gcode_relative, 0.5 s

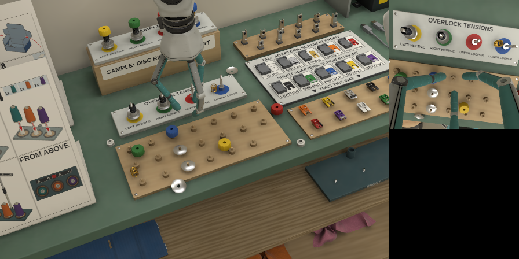R 270 -640 64, 0 -1 -100, -97 24 -1, 37, tips 0 -25 200, 21 12 200, -21 13 200. Base. Camera 368 112 732, -10 -71 -70, -97 22 -9

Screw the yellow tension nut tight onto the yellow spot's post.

G91 G1 X-35.8 Y57.8 Z-11.0 A-0.2 B-0.1 C50.9 S37.0
